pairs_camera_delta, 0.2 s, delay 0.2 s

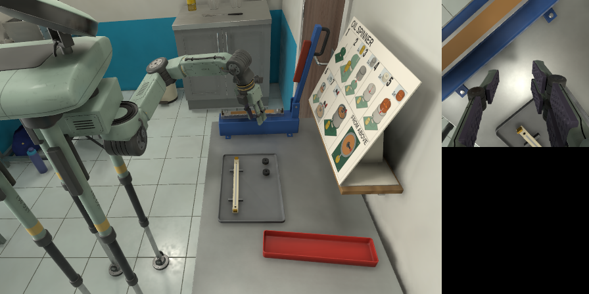R 137 -119 1161, 31 66 68, 72 31 -62, 44. Base. Camera 778, -8 -77 -63

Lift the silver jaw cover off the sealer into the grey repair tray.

position x=-5 y=-22 z=+18 rotation rx=+5.2 ry=+13.2 rz=+11.2 | base forward=+0 left=+0 turn_left=+0.0
